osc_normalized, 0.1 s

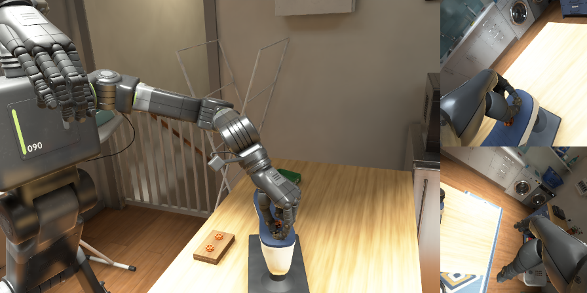R 441 -154 1359, 0 0 -100, 100 0 0, 96, tips 15 -12 123, 21 106 124, 4 106 125, -13 107 122, -28 104 102. L 592 179 1017, 1 0 -100, -100 5 -1, 6, tips 10 -31 124, 17 -59 125, 7 -45 62, -10 -43 56, -22 -41 51. Base. Camera 949 -421 1480, -60 72 -35, 78 62 -6

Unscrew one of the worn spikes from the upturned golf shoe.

[0.000, 0.000, 0.000, 0.000, 0.000, 0.000, -1.00, 0.000, 0.000, 0.000, 0.000, 0.000, 0.000, 0.000, 0.000, 0.000, 0.000, 0.000, 0.000, 0.000, 0.000, 0.000, 0.000, 0.004, 0.001, 0.002, 0.002, 0.012, 0.99, 0.007, 0.001, -0.005, 0.000, 0.000, 0.000, 0.000, 0.000, 0.000, 0.000, 0.000, 0.000, 0.000, 0.000, 0.000, 0.000, 0.000, 0.000]
